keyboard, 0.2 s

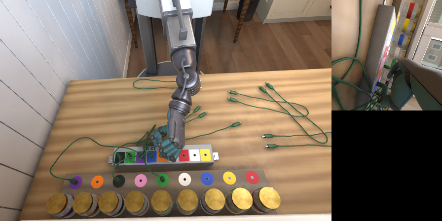R -57 523 204, -80 46 -38, 43 0 -90, 7, tips 18 29 104, 18 66 105, 6 36 87, -9 32 79, -18 32 70. Base. Camera 582, -4 83 56, 100 5 0

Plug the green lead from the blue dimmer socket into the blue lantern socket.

> d9 r12 w4 x1
